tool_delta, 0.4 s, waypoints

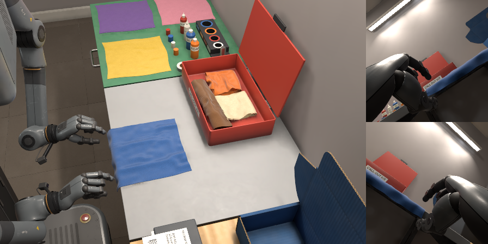R -223 971 666, 85 47 25, 45 -88 14, 26, tips 17 18 124, 26 76 125, 6 44 75, -13 40 66. L -277 971 875, 88 46 11, -46 89 -7, 26, tips 17 -17 123, 26 -75 125, 6 -44 75, -13 -40 66. Base. Camera 971, 0 72 69, 100 -1 0

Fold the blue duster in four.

R499497508500500500500t500500500i500500500m500500499r500501501 L498503509499500500501t500500500i500499500m500500499r500500499 B500500500
